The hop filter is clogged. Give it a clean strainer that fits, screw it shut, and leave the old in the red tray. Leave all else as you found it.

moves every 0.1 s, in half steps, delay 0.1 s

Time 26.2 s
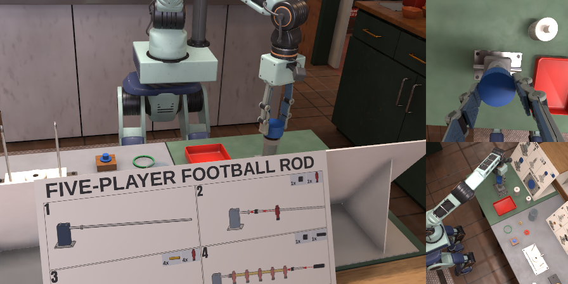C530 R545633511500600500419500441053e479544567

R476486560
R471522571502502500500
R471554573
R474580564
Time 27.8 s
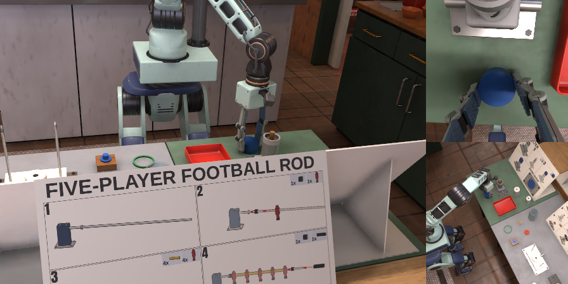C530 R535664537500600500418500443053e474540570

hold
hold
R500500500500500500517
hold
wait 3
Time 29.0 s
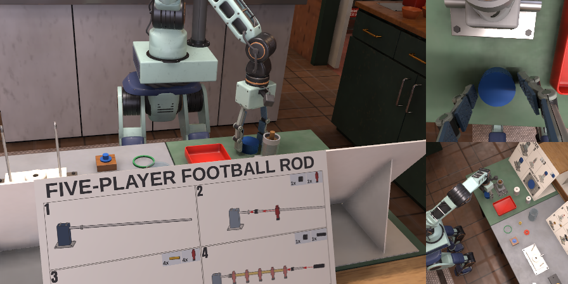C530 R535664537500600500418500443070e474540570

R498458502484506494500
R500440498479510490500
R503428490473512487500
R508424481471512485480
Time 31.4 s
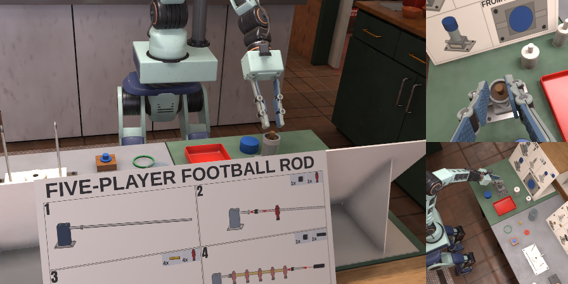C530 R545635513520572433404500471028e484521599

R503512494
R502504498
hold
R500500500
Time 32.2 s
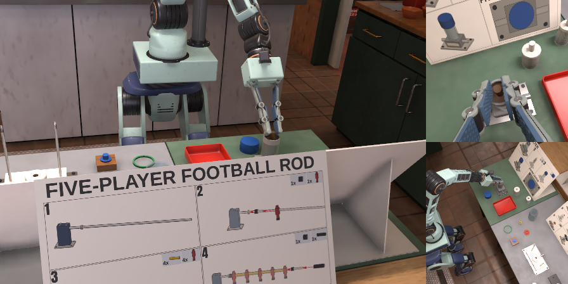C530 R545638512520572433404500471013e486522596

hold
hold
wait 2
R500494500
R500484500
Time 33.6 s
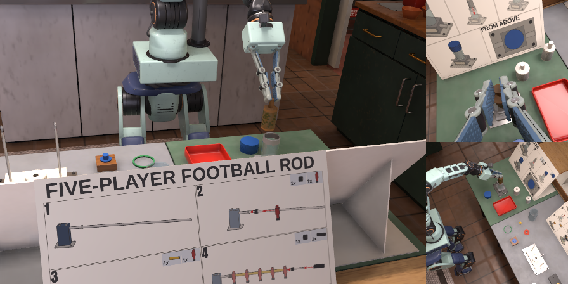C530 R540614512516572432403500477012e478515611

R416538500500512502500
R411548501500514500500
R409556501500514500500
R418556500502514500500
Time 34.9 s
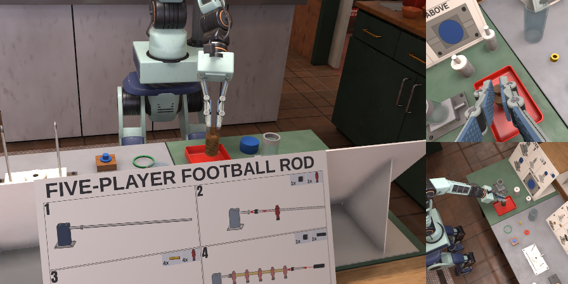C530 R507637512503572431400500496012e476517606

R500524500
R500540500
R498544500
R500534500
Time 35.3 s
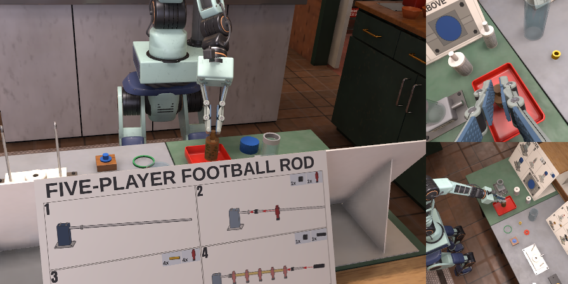C530 R507641512503572431400500496012e477519601

R500518500
R500506500
hold
hold
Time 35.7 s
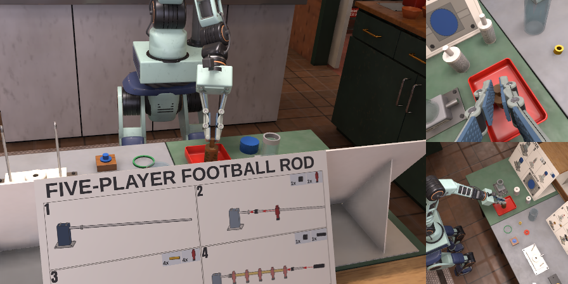C530 R507646511503572430400500496012e477521596

R500500500500500500500
hold
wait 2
R500500500500500500520
hold
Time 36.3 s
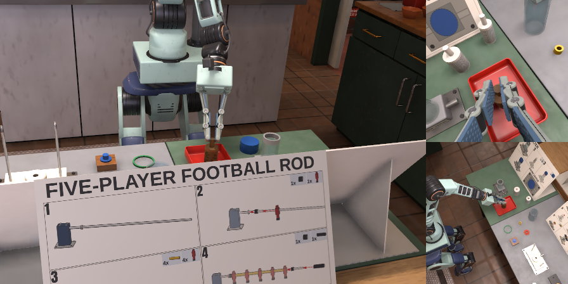C530 R507646511503572430400500496012e477521596

hold
hold
hold
hold
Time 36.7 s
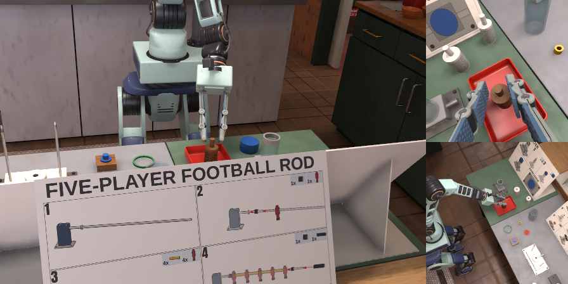C530 R507646512503572430400500496032e477521596

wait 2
R500492500
R500480498500502500518
R501466486
R503458468500502500500
R504466444498504500500
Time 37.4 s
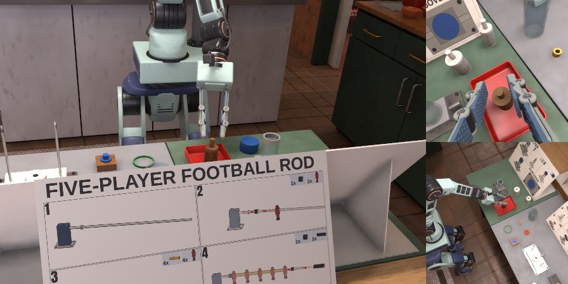C530 R507642510502572430400500497040e477519600

R504478422
R506490404498504500500
R506494398
R506498398496502500500
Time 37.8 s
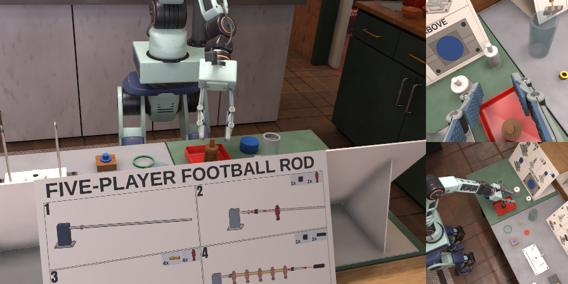C530 R508637495500571430400500500050e479522595

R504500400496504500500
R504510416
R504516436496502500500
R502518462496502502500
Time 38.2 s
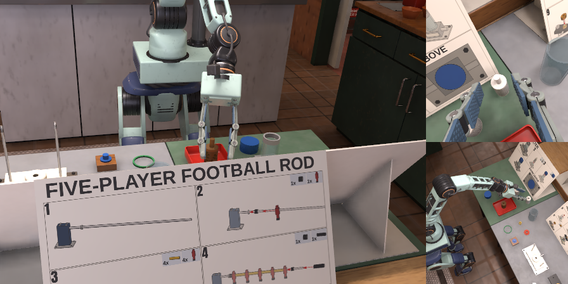C530 R509638474499571429400500502050e482529583

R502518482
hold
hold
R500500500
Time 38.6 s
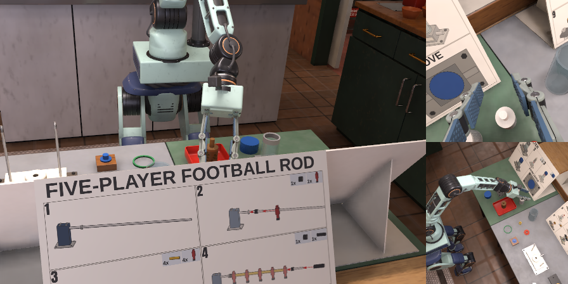C530 R509641469497569428400499503050e484534578

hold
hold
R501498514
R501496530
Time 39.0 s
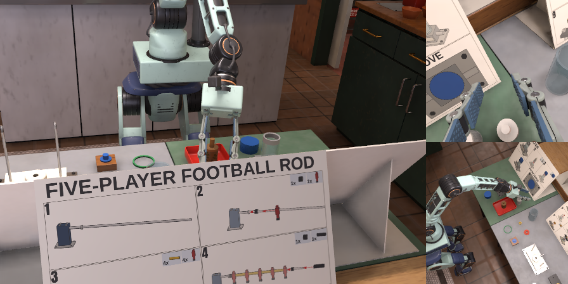C530 R509641469497569428400499503050e484534578

R505496553502498498500
R505498567502496498500
R502500560502496500500
R500502540
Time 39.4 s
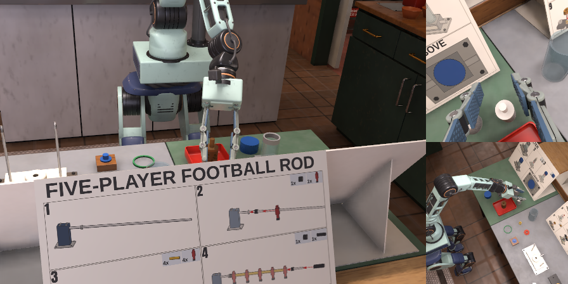C530 R510640479499570428400501501050e483529584

R500504518
hold
hold
R500506498502500500486
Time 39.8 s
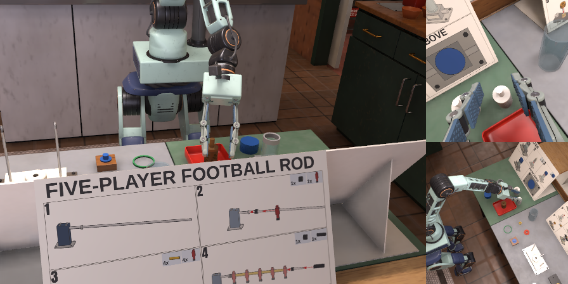C530 R510640484500570429400500500050e482527587

R500514496500500500478
R501524494500500500500
R501530492
R499522492
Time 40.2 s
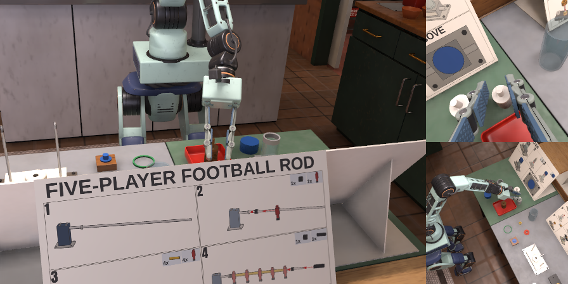C530 R510643483500570429400500501028e482529584

R498514496
hold
R500502500
hold
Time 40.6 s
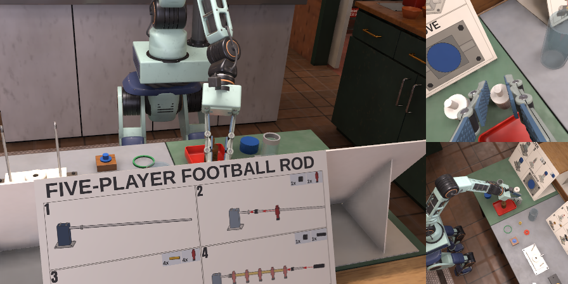C530 R510647482500570429400500500028e483531582

R500500500500500500479
hold
hold
hold
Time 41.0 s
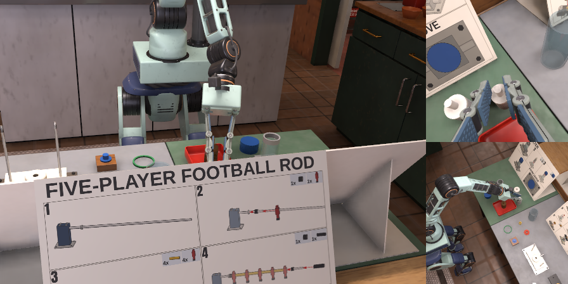C530 R510647482500570429400500501017e483531582

hold
hold
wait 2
R500492500
R502480502500498500500
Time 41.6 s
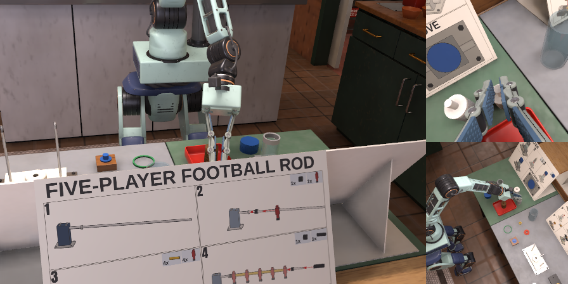C530 R510647482500570429400500500011e483531582

R507462507500496500500
R517446516500492500500
R533436529500490500500
R548434541500488500500
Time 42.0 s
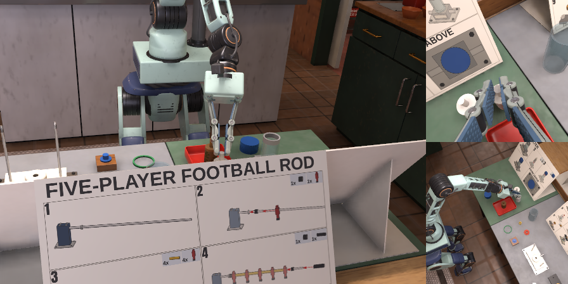C530 R513637485503570429400500496011e482526588

R559438548500488500500
R563442553500486500500
R565446555500486500500
R567448555500486500500
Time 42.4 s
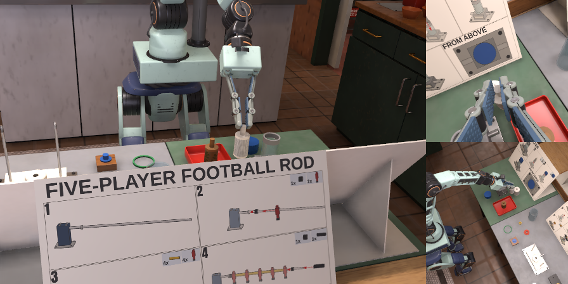C530 R526624496510570429401500486011e482520600

R571454557500486500500
R567466555502486500500
R556486548502488500500
R543504536500490500500
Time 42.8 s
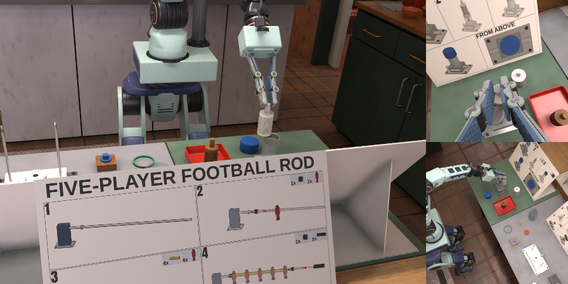C530 R540615508517571431403500476011e480516609

R526516521500492500500
R511518509500494500500
R502512502
hold
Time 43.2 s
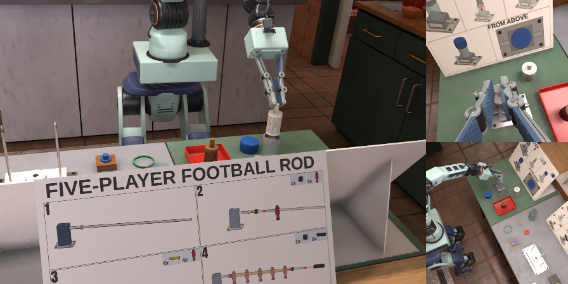C530 R545618512520570432404500472011e481516610

hold
hold
R500502500
R500506500
R500512500
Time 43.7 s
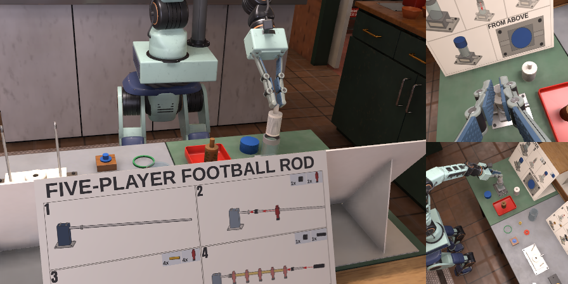C530 R545619512520570432404500471011e482516610

R500514500
R500518500
R500524500
R500534500
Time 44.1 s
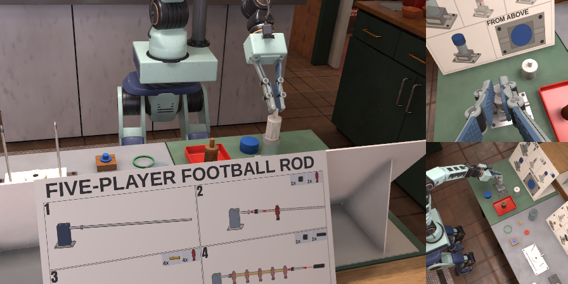C530 R545622512520570432404500471011e483517608

R500542500
R500548500
R500550502
R500544502
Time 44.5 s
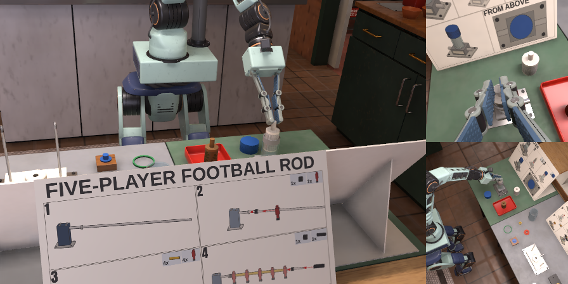C530 R545632512520570432404500471011e486519603

R500534500
R498522500
R498512500
hold
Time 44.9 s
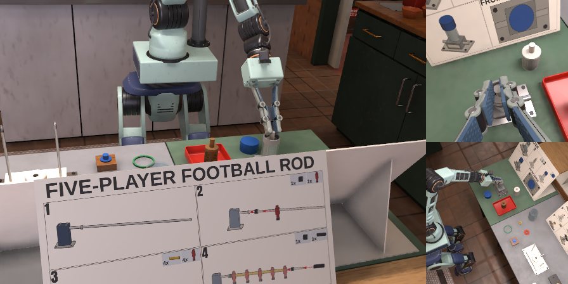C530 R545638512521570432404500471011e488522598

R498504500502500500500
hold
hold
R500504500502500500518
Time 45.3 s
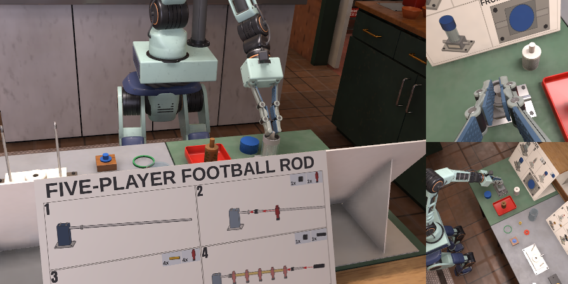C530 R545638512521570432404500471011e488522598

hold
hold
hold
hold
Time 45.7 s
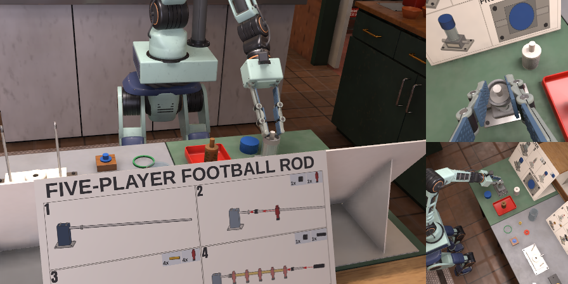C530 R545638512521571432404500471030e488522598

hold
R498490500502500502500e493496505
R498480500508498505540e491492513
R498472504511496507540e486488519
R499470506513492507540e477488514
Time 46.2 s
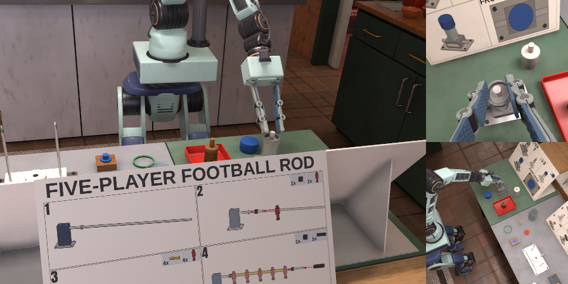C530 R544636512520573434404499471031e487521599

R495470512517492508540
R487478529523490510532
R481486548529488513500
R476500562531486515500
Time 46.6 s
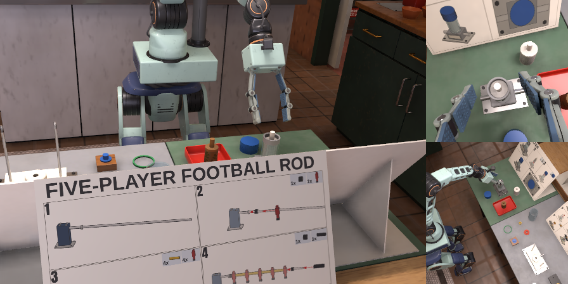C530 R543630515518582446406497465081e480519601

R475514566533486515500
R476530560533486515500
R479544552533486515500
R484560541533486515500
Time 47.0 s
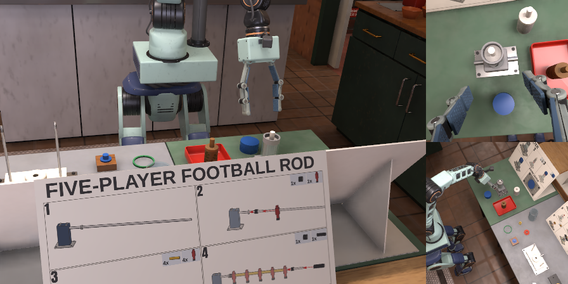C530 R538633529513594467411497455084e473519599

R487568531533488515500
R490570521529488515500
R495560514525490513500
R497544508517494508500
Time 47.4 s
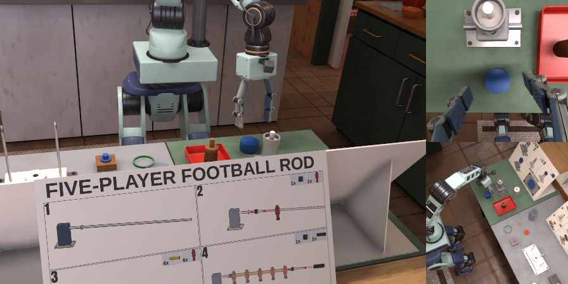C530 R535646536504600491416499446084e474527585

R500528502510496505500
R498512500504498502500
hold
hold
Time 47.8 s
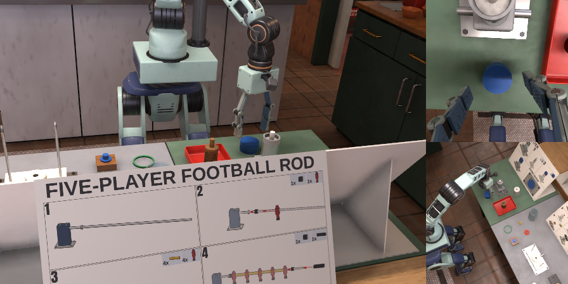C530 R535653537500600500418500443084e475533577

hold
R500510500
R500522502500500500484
R500538502
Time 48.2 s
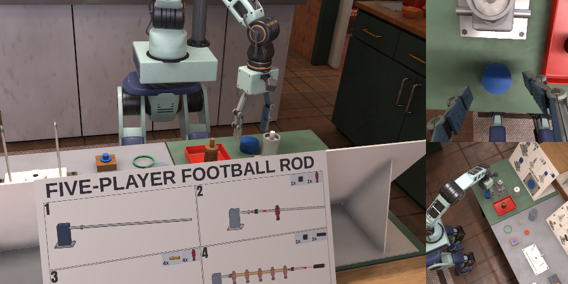C530 R535654537500600500418500443084e475533577

R502548500
R502540500
R500526500
hold
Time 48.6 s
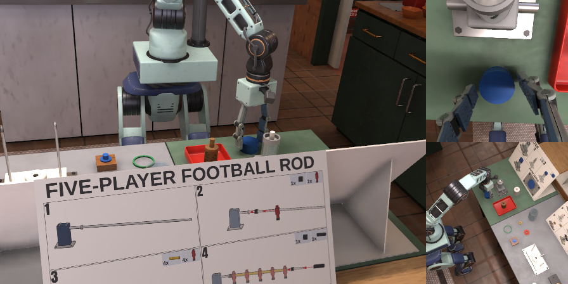C530 R535662537500600501418500443068e477537573

hold
R500500500
R500500502500500500473
hold
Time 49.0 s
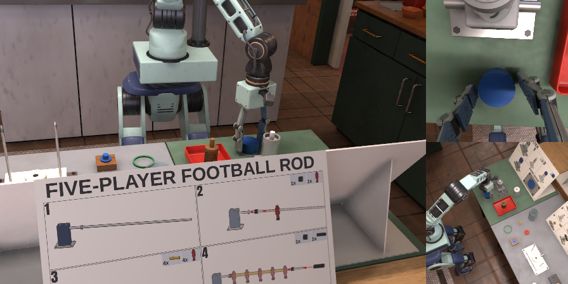C530 R535664537500600500418500443068e478537573

R500500500
hold
hold
hold
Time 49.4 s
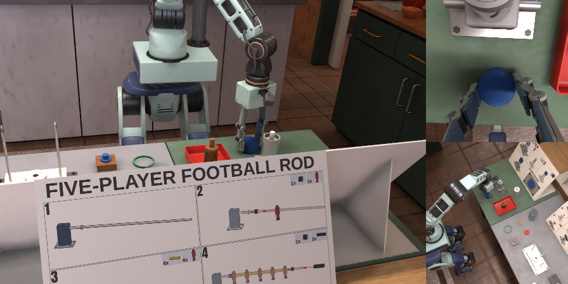C530 R535664537500600500418500443053e478537573

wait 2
R500488500
R500474498
R503448494
R505426486
